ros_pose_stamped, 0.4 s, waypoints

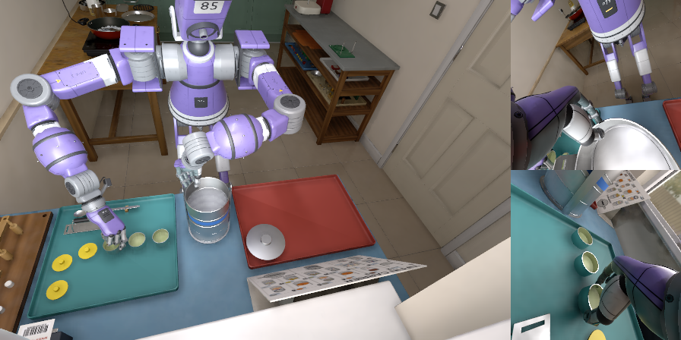R 497 -335 33, 23 -21 -95, 66 75 0, 32, tips 15 15 124, 15 78 125, 6 44 66, -10 40 58. L 407 -58 188, 17 8 -98, 86 47 19, 8, tips 16 -35 124, 21 -59 125, 4 -57 125, -12 -52 121. Base. Camera 990 -51 879, -65 22 -73, 22 97 10
right_pose: {position: {x: 0.4972, y: -0.3349, z: 0.0327}, orientation: {x: 0.350, y: 0.923, z: -0.056, w: 0.147}}
right_gripper: {position: 0.0316}
right_thumb: {thumb_x: 0.0149, thumb_y: 0.0146, thumb_z: 0.1242}
right_index: {index_x: 0.0152, index_y: 0.0783, index_z: 0.1255}
right_middle: {middle_x: 0.0061, middle_y: 0.0440, middle_z: 0.0660}
right_ring: {ring_x: -0.0098, ring_y: 0.0405, ring_z: 0.0583}
left_pose: {position: {x: 0.4067, y: -0.0579, z: 0.1883}, orientation: {x: 0.509, y: 0.856, z: 0.077, w: 0.056}}
left_gripper: {position: 0.0084}
left_thumb: {thumb_x: 0.0159, thumb_y: -0.0346, thumb_z: 0.1240}
left_index: {index_x: 0.0212, index_y: -0.0587, index_z: 0.1255}
left_middle: {middle_x: 0.0040, middle_y: -0.0573, middle_z: 0.1245}
left_ring: {ring_x: -0.0121, ring_y: -0.0521, ring_z: 0.1211}
base: {forward: 0.0000, left: 0.0000, turn_left: 0.000}

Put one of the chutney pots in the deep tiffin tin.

right_pose: {position: {x: 0.4971, y: -0.3344, z: 0.0393}, orientation: {x: 0.350, y: 0.923, z: -0.056, w: 0.147}}
right_gripper: {position: 0.0165}
right_thumb: {thumb_x: 0.0151, thumb_y: 0.0241, thumb_z: 0.1232}
right_index: {index_x: 0.0160, index_y: 0.0686, index_z: 0.1244}
right_middle: {middle_x: 0.0061, middle_y: 0.0445, middle_z: 0.0633}
right_ring: {ring_x: -0.0098, ring_y: 0.0419, ring_z: 0.0561}
left_pose: {position: {x: 0.4066, y: -0.0579, z: 0.1948}, orientation: {x: 0.509, y: 0.856, z: 0.077, w: 0.056}}
left_gripper: {position: 0.0204}
left_thumb: {thumb_x: 0.0150, thumb_y: -0.0283, thumb_z: 0.1239}
left_index: {index_x: 0.0212, index_y: -0.0648, index_z: 0.1252}
left_middle: {middle_x: 0.0040, middle_y: -0.0635, middle_z: 0.1251}
left_ring: {ring_x: -0.0121, ring_y: -0.0649, ring_z: 0.1211}
base: {forward: 0.0000, left: -0.0001, turn_left: 0.000}
